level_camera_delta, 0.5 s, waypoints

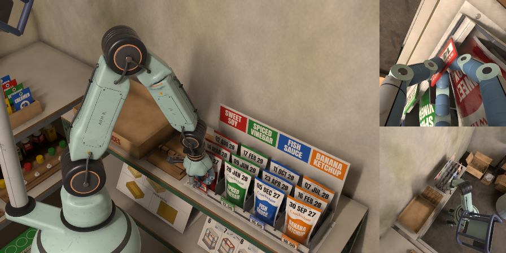R 29 1078 988, 9 99 13, 61 -16 78, 7, tips 0 -7 147, 11 8 148, -12 7 147. Base. Camera 1146, 0 64 77, 100 1 0

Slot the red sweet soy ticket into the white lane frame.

R500512502500500500493t500508496i496493497m503493498 B500500500
